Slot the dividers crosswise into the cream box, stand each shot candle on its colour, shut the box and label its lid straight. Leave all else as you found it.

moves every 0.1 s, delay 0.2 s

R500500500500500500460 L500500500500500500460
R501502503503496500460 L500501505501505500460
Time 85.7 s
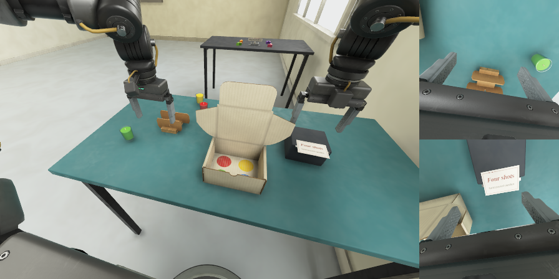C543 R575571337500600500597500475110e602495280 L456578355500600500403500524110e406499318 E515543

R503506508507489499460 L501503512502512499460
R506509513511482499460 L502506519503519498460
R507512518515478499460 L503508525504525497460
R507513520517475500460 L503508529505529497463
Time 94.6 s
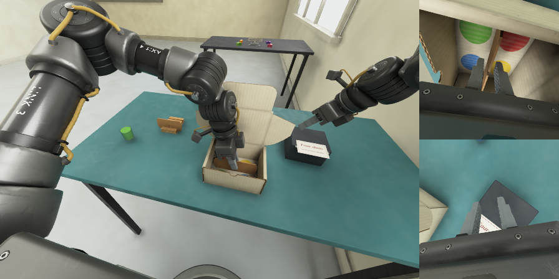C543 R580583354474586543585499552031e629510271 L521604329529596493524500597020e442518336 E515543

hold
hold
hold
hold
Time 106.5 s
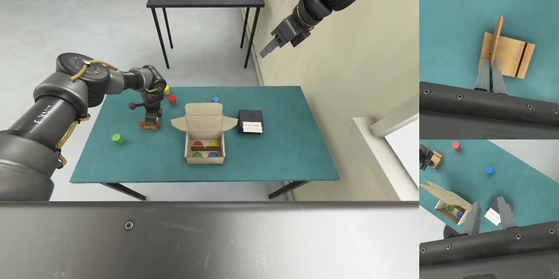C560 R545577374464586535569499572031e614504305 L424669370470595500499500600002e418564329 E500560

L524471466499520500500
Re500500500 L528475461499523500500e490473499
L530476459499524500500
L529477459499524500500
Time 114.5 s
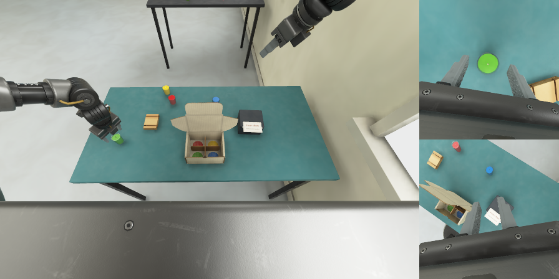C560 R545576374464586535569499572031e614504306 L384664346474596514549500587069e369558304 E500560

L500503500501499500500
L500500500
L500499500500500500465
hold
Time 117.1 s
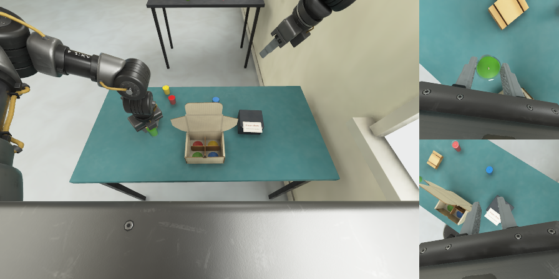C560 R545576374464586535569499572031e614504306 L442641342481595523579500562042e408541327 E500560

L550505481500510500500e550506508
L550505481500510499500e551504505
L550503481500510499500e557495501
L548503482500510500500e556495498
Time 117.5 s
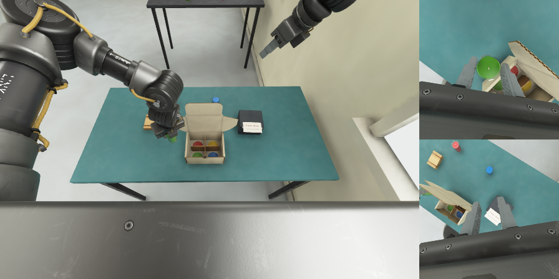C560 R545576374464586535569499572031e614504306 L464643335485595526587500549042e431541331 E500560

L540503485499508500500e542500497
L529502489499506500500
L515501494
L504501498500501499500
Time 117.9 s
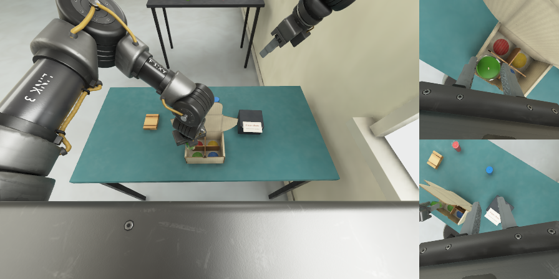C560 R545577374464586535570499572031e613504306 L482645328488596527593501538042e449541330 E500560

hold
hold
L499511500
L498522500501500501500
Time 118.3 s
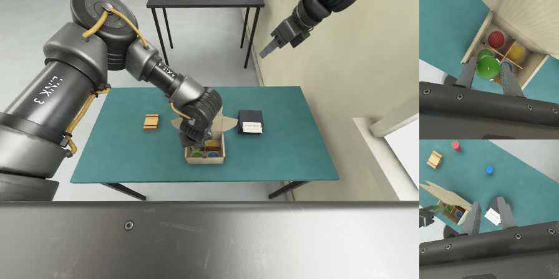C560 R545577374464586535569499572031e614504306 L485645327490596527593500536042e451542330 E500560

L498528500
L499530500
L500530500
L500528500
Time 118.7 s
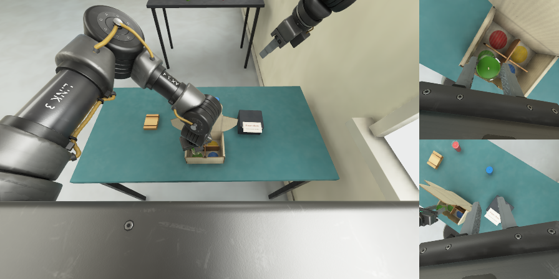C560 R545577374464586535569499572031e614504306 L484655327489595528593501536042e452552330 E500560

L500522500
L500516500
L500508499
L500503499500500499510
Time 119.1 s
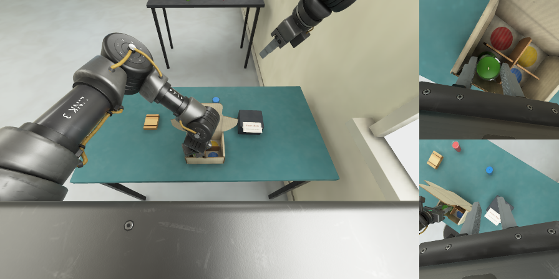C560 R545577374464586535569499572031e614504306 L485666327489595528593501536042e452561330 E500560

L500500500500500499506
hold
hold
hold
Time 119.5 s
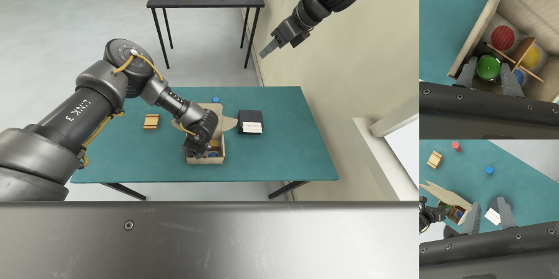C560 R545577374464586535569499572031e614504306 L485667327489595528593500536050e451561330 E500560

hold
hold
hold
L500486500
L500472500e502473502
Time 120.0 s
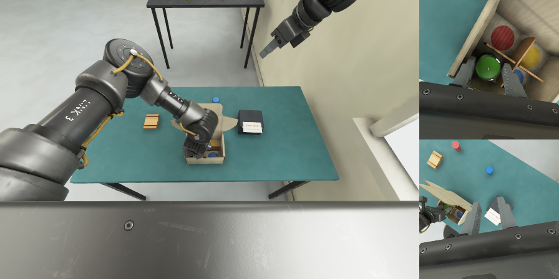C560 R545577374464586535569499572031e614504306 L485667327489595528593500536048e451561330 E500560

L498463500e499465503
L494459502500500501500
L483459509501500501500
L472461516503500501500
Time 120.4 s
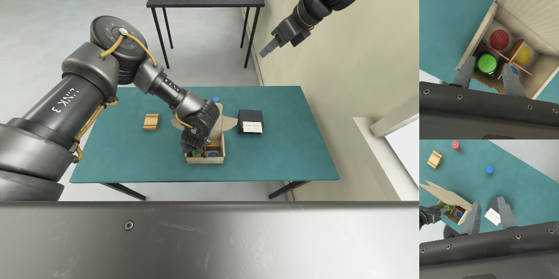C560 R545576374464586535569499572031e614504306 L483652328489595528593500536048e450547331 E500560

L465463520504500502500
L463465523504500502500
L464469528503500502500
L466473534504500502521
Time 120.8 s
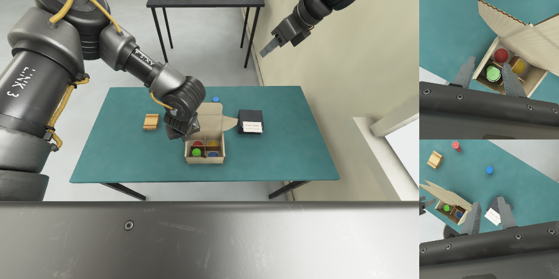C560 R545576374464586535569499572031e614504306 L470636336487593533593500536048e436533330 E500560

L470480541504500501500e465484493
L473486546504500501500e470491494
L477493550504500502500e478499496
L480499552504500502500e484505498
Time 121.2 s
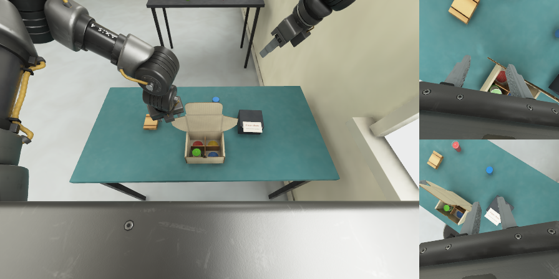C560 R545577374464586535569499572031e614504306 L457627353485591538593500536069e420526327 E500560

L483504553504500502500e491511501
L486509554505500501500e493520503
L488517553505500501500e496531505
L491522550505500501500
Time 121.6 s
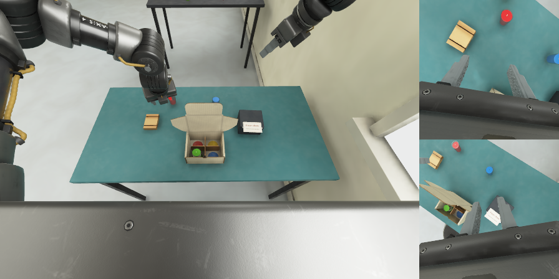C560 R545577374464586535569499572031e614504306 L449628375483589543593501536069e415531327 E500560

L495528547505500502500
L499533545505500502500e519540506
L501535543505500501500e520544505
L501535540505500501500
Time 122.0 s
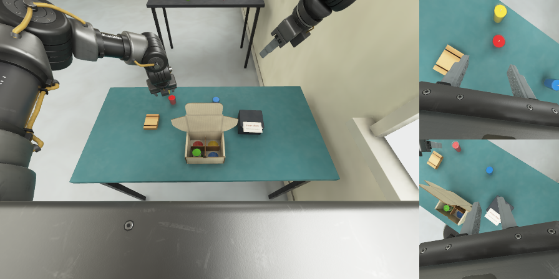C560 R545577374464586535570499572031e614504306 L446640396481585548593501536069e420546330 E500560

L502530532504501501500
L503523523503501501500e519533498
L502512512
L502505503
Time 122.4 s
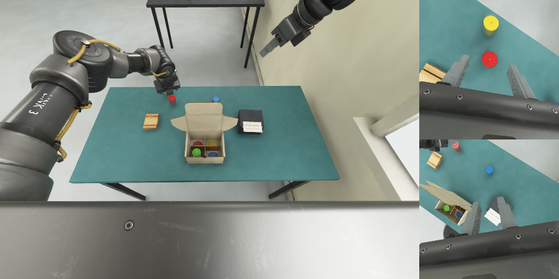C560 R545576374464586535570499572031e614504305 L445652410479583552594501535069e429561331 E500560

hold
hold
hold
hold
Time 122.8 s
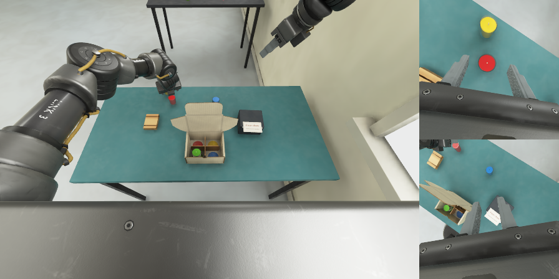C560 R545576374464586535569499572031e614504306 L446653411479582553594501535069e430564331 E500560

L499511502
L498521505500499499500
L498525506
L499522507
L499519505
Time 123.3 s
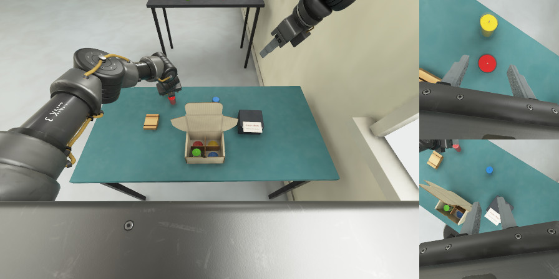C560 R545576374464586535569499572031e614504306 L445659413480583553593500536069e434570330 E500560

L499515504
L499509502
hold
hold
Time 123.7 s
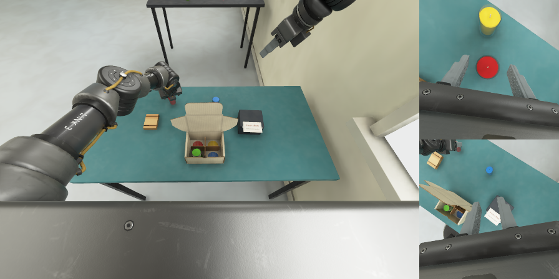C560 R545576374464586535569499572031e614504306 L444666415480583553593500536069e441578327 E500560

L499499501500500500465
hold
hold
L501500499
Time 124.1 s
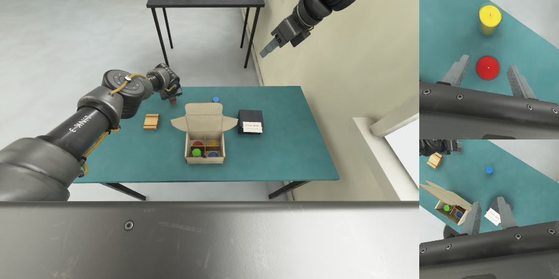C560 R545576374464586535569499572031e614504306 L444667415480583553593500536069e441579327 E500560

hold
hold
hold
hold
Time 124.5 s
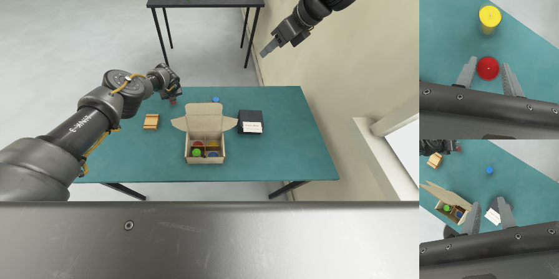C560 R545576374464586535569499572031e614504306 L444667415480583553593500536043e441578327 E500560

L500488500
L499476498e475478506
L493471488500501500500e454471506
L489474475500502500500e445472503
L485478464500503500500
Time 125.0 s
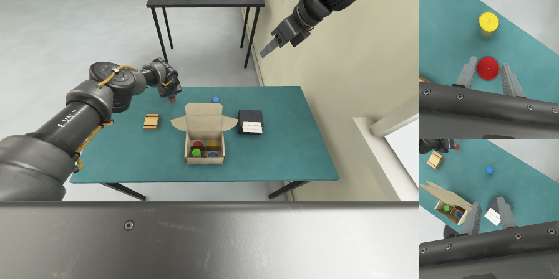C560 R545577374464586535569500572031e614504305 L443659412480582553593500536043e430571329 E500560

L483482456500504500500
L481486452499504500500
L481486451499504500500
L481486451499504500500
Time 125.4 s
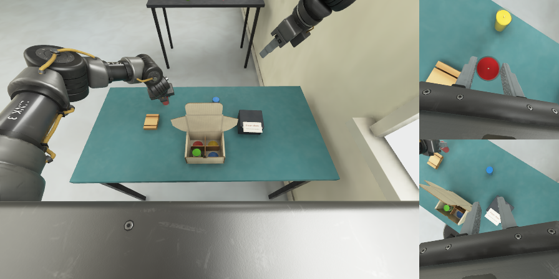C560 R545577374464586535569499572031e614504306 L437651396482582554595500531043e406561326 E500560

L480487451500504500500e459484483
L480487450500504500500
L482487450499504500500
L491489450499504500500
